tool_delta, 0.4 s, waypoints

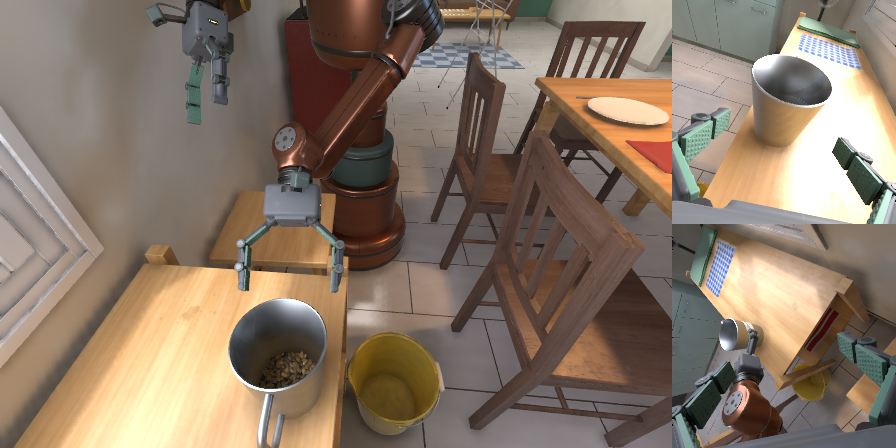R -251 248 589, 0 76 -65, -64 50 58, 138. L -84 433 314, -3 52 -85, -100 0 3, 138. Camera 1282, -1 67 74, 100 1 0

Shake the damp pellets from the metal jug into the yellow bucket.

R486516524 L501500500
